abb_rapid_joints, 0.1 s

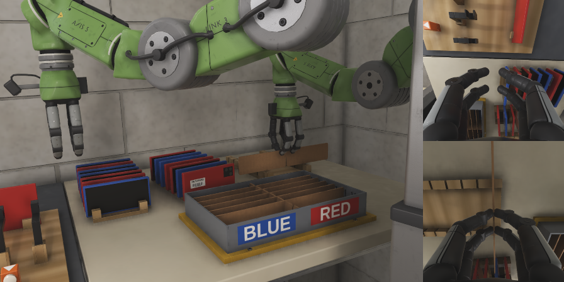R joints 8 -26 58 76 126 139 -50, 428 -246 81, 0 -1 -100, -98 20 0, 0, tips 18 -6 146, 18 7 146, -18 7 146, -18 -6 146. L joints 19 -17 79 51 63 -151 -148, 470 332 175, 0 0 -100, 98 -21 0, 16, tips 18 16 147, 18 -16 146, -18 -16 146, -18 16 146. Torso joints 806. Base. Camera -255 531 317, 78 -59 -20, -61 -79 -4
T_ROB_R: MoveAbsJ [7.8,-25.7,58.3,76.2,126.3,139.3,-49.8], vmax, fine, tool0;
T_ROB_R: g_MoveTo 0.0;
T_ROB_R: Set_thumb [18.3,-5.6,145.9];
T_ROB_R: Set_index [18.4,7.1,145.9];
T_ROB_R: Set_middle [-18.4,6.9,145.9];
T_ROB_R: Set_ring [-18.4,-5.8,145.9];
T_ROB_L: MoveAbsJ [19.1,-16.7,79.5,51.2,62.9,-151.2,-148.4], vmax, fine, tool0;
T_ROB_L: g_MoveTo 15.8;
T_ROB_L: Set_thumb [18.5,16.2,146.6];
T_ROB_L: Set_index [18.4,-15.6,146.2];
T_ROB_L: Set_middle [-18.4,-15.6,146.3];
T_ROB_L: Set_ring [-18.4,15.6,146.2];
Set_torso [806.0];
Set_base [0.0,0.0,0.0];

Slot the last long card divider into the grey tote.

T_ROB_R: MoveAbsJ [6.8,-30.5,68.4,75.3,119.3,148.7,-55.8], vmax, fine, tool0;
T_ROB_R: Set_thumb [18.3,15.1,133.8];
T_ROB_R: Set_index [18.4,-22.9,126.8];
T_ROB_R: Set_middle [-18.4,-22.1,127.9];
T_ROB_R: Set_ring [-18.4,24.0,126.8];
T_ROB_L: MoveAbsJ [19.1,-16.8,79.5,51.3,62.9,-151.3,-148.4], vmax, fine, tool0;
T_ROB_L: g_MoveTo 16.3;
T_ROB_L: Set_thumb [18.4,15.5,145.9];
T_ROB_L: Set_index [18.4,-15.4,146.6];
T_ROB_L: Set_middle [-18.4,-15.4,146.6];
T_ROB_L: Set_ring [-18.4,15.4,146.6];
Set_base [0.1,0.0,0.0];
